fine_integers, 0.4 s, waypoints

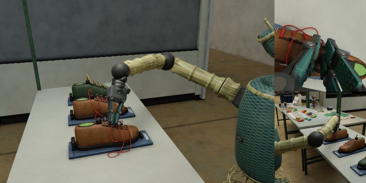R 819 42 952, 17 59 -79, 92 20 35, 12. Camera 767 969 1426, -6 -94 -35, -100 7 -1
81905,4180,95247,-16243,-22536,-8963,1198

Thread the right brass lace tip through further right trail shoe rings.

81801,4736,95222,-15765,-22064,-9419,1200
